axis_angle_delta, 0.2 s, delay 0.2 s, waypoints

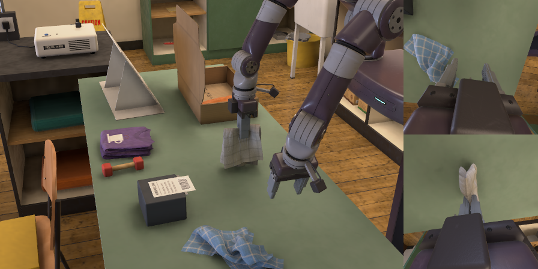R 480 -113 124, 0 -1 -100, 1 -100 1, 7. L 488 225 141, 0 -37 -93, -100 0 0, 59. Base. Camera 924 1137 815, -22 -86 -47, -97 25 -1

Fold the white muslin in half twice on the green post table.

right position: -0.1 -0.5 -1.3; gripper: 0.5
left position: 0.0 0.0 0.0; rotation: 0.99 0.11 0.06 0.7
base: 0.0 0.0 0.0
